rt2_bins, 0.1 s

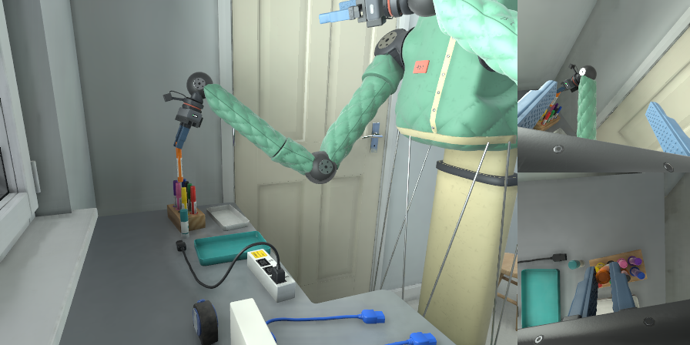R 906 -314 292, 40 5 -91, 13 -99 0, 16. L 579 78 660, 52 -85 -7, -78 -51 36, 110. Camera 1083 837 503, -36 -89 -26, -93 38 0

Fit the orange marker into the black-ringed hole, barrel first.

0 128 128 113 128 128 128 234 128 128 128 128 128 128 0
